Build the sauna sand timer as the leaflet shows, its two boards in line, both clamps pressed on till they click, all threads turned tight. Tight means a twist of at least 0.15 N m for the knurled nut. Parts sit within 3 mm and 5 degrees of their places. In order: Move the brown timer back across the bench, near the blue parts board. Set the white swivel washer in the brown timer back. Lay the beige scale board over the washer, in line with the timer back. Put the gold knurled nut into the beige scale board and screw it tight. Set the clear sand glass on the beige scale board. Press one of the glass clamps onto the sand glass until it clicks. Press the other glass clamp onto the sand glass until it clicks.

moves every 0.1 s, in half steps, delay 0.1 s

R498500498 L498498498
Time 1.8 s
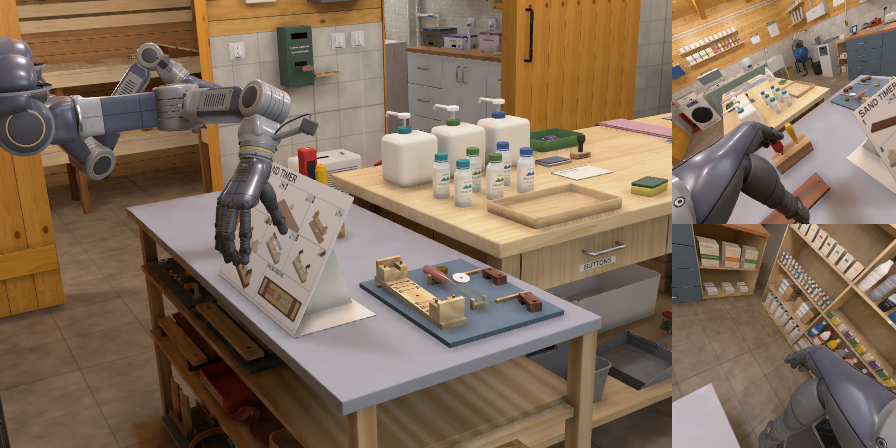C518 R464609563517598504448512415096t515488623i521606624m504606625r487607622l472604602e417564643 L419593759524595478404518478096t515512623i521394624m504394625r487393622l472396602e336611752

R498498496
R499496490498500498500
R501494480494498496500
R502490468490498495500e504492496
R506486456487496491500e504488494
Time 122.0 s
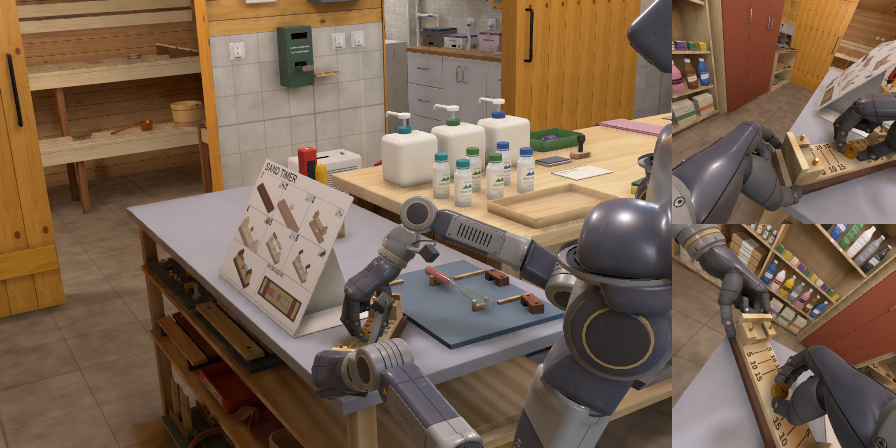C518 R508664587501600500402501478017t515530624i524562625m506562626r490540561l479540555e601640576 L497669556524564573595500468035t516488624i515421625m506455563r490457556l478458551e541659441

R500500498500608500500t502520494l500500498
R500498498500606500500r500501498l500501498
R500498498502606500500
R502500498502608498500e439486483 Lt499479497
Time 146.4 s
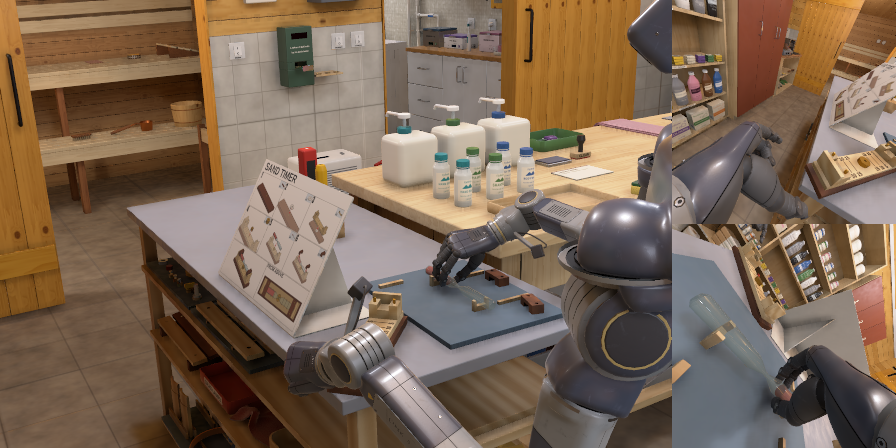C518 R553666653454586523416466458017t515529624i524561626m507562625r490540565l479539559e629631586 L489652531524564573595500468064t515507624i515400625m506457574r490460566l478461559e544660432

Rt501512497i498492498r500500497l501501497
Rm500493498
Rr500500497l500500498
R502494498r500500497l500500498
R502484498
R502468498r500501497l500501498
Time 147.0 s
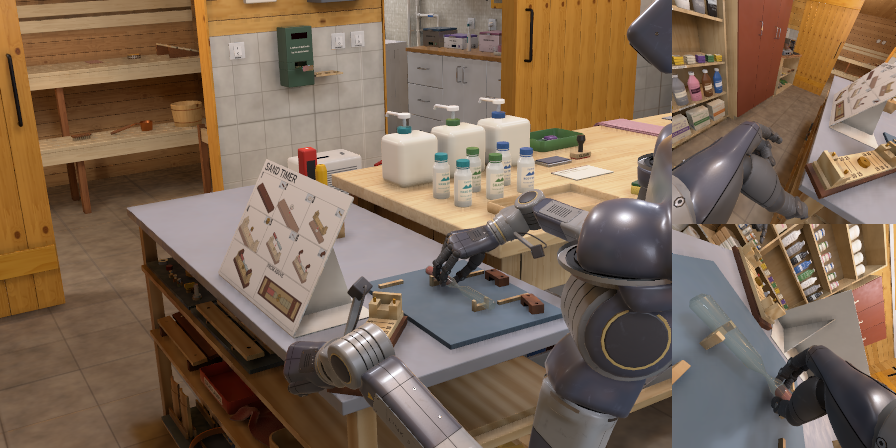C518 R553666653454586523416466458016t515530624i523560626m506562626r491540560l479540554e629631586 L489652531524564573595500468064t515507624i515400625m506457574r490460566l478461559e545660432

R498446492500506500500e518492503
R489430483498512500500
R472430457498518498500t501513496r499501499l500501499
R454436434496524498500
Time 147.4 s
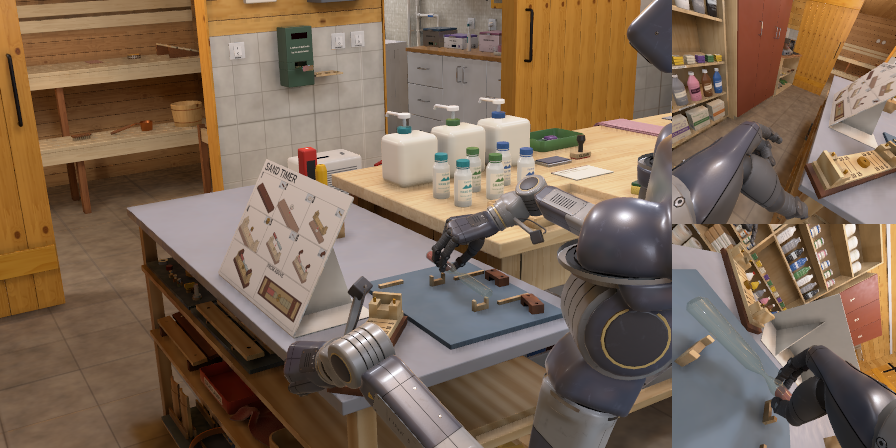C518 R552655652455586524414466462016t515529624i523560626m506561625r491541557l479541552e632630586 L489652531524564573595500468064t515507624i515400625m506457574r490460566l478461559e545660432

R444448421496528500500
R439458415496530502500r500502499e511528475
R437468413496528502500
R437474411496528500500
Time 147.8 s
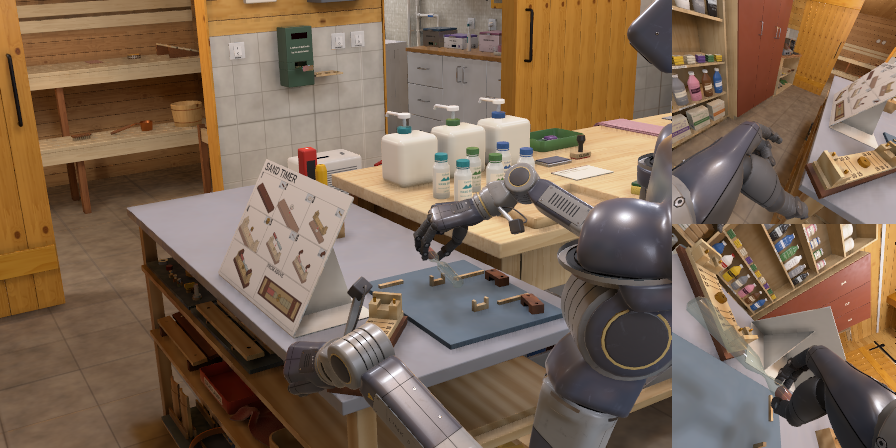C518 R541644636462587531408466482016t515529624i523560626m506561625r490542556l478542552e636637580 L489652531524564573595500468064t515507624i515400625m506457574r490460566l478461559e545660432

R435482409496528500500
R435486409496528500500
R435492409496528500500
R437500413498528502500
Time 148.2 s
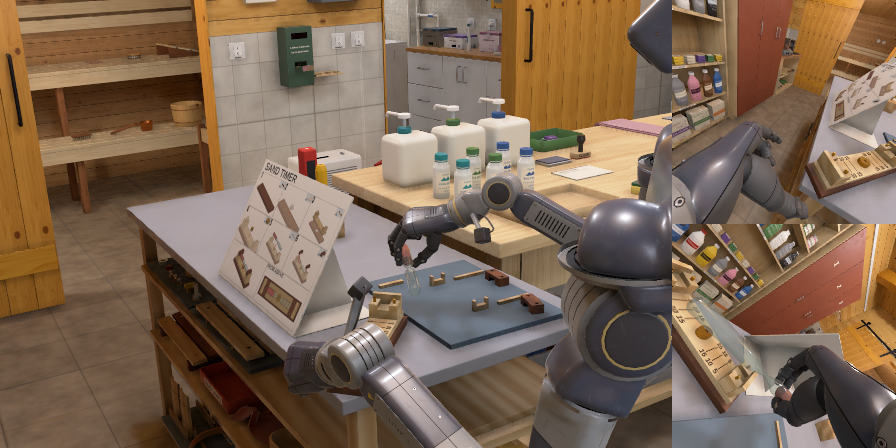C518 R527641617469588536406466502016t515529624i523560626m506561625r490543556l478542551e631641578 L489652531524564573595500468064t515507624i515400625m506457574r490460566l478461559e544660432

R446510423498526502500
R454518436498524500500e447512485
R468526456498520500500
R480530471498514500500
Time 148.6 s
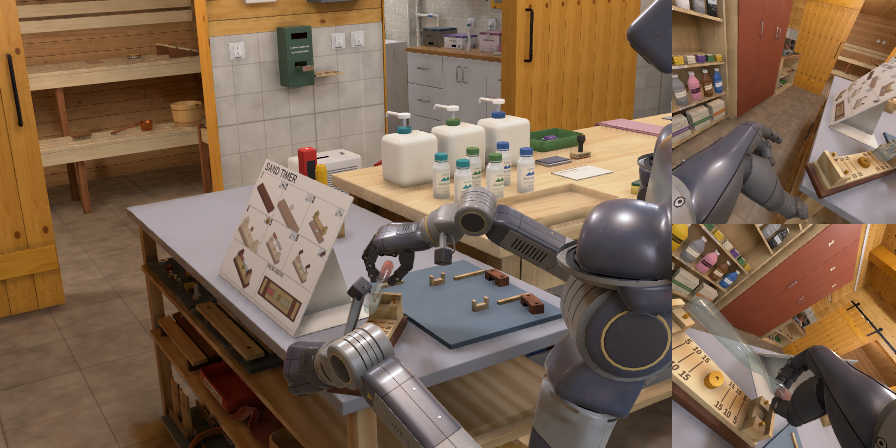C518 R514643600476589539408466521016t515529624i523560626m506561625r490543556l478542551e618645574 L489652530524564573595500468064t515507624i515400625m506457574r490460566l478461559e545660432

R491528484498510500500
R498524492500506500500
R500518496500502500500
R502514498
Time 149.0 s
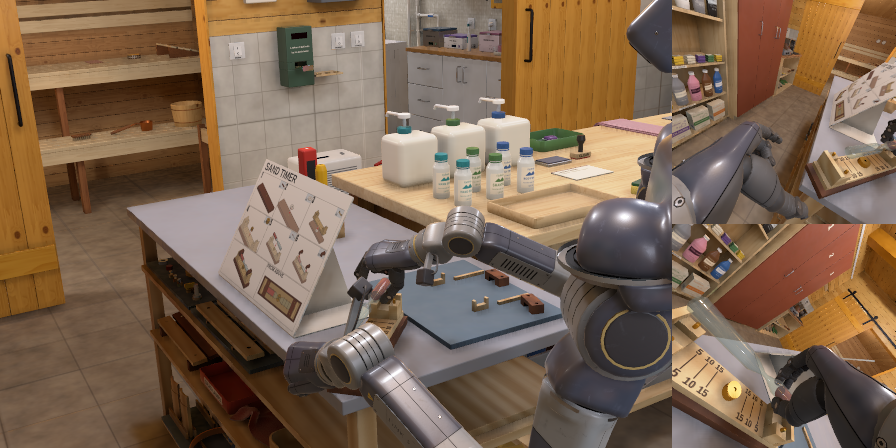C518 R511649596479589541411466529016t515529624i523560626m506561625r490543556l478542551e615648570 L489652531524564573595500468064t515507624i515400625m506457574r490460566l478461559e545660432

R502508500
hold
hold
hold
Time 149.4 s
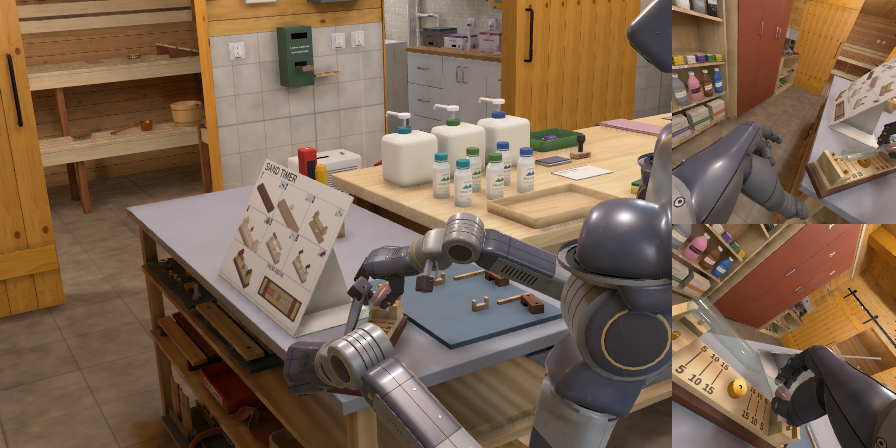C518 R511652596479589540411466529016t515529624i523560626m506561625r490543556l478542551e615649569 L489652531524564573595500468064t515507624i515400625m506457574r490460566l478461559e545660432

hold
R500500498504502498500
R498502498508504498500
R498504496508504498500
R502506498t500512497i499493498l500500499
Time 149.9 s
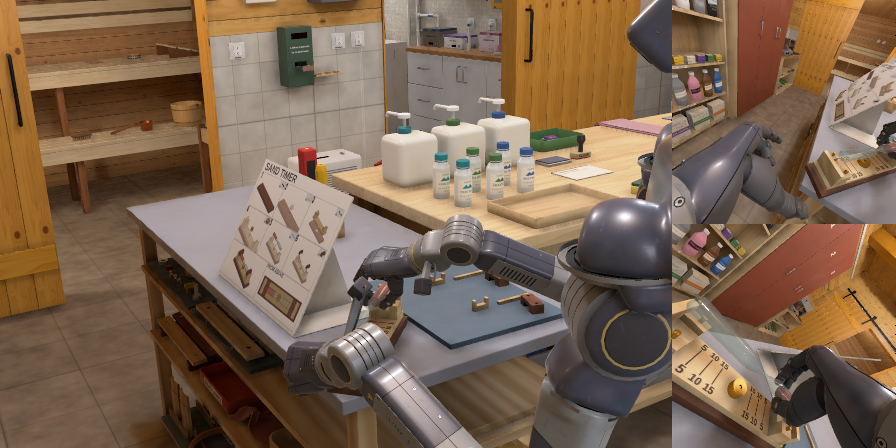C518 R511652596481588543411466529016t515529624i523560626m506561625r490543556l478542551e615649569 L489652531524564573595500468064t515507624i515400625m506457574r490460566l478461559e545660432

R502508498
R502510500
R502514498
R502516498
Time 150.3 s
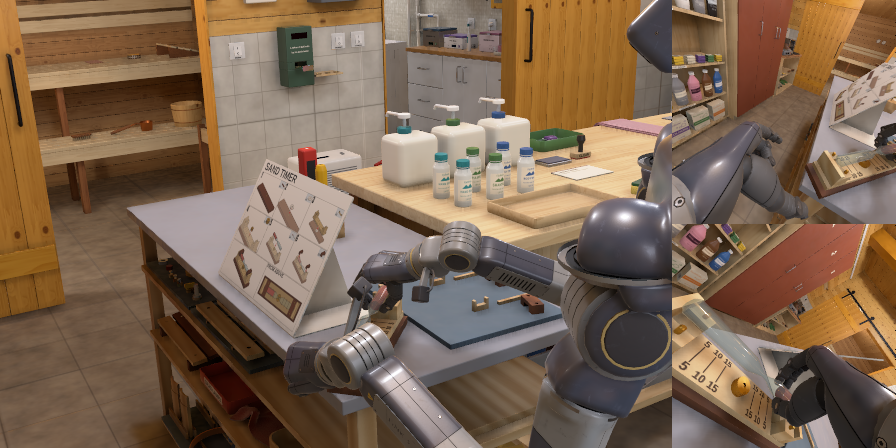C518 R511654596482588545411466530016t514529624i523559626m506561625r490543556l478542551e615650567 L489652530524564573595500468064t515507624i515400625m506457574r490460566l478461559e545660432

R502518498
R502516498
R502510500
R502504500
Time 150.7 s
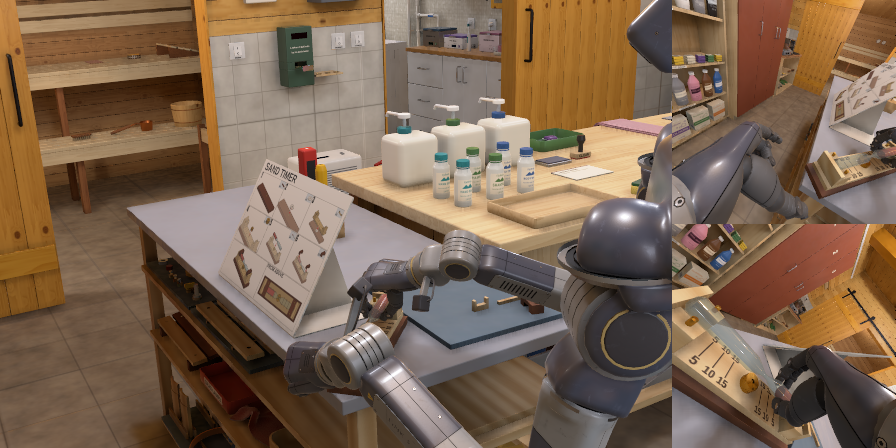C518 R511658596482587545411466530016t514529624i523559626m506561625r490543556l478542551e616652565 L489652530524564573595500468064t515507624i515400625m506457574r490460566l478461559e545660432

hold
hold
R500500498t501510497i500495498m500496498
Rt500503499i500498499m500498499
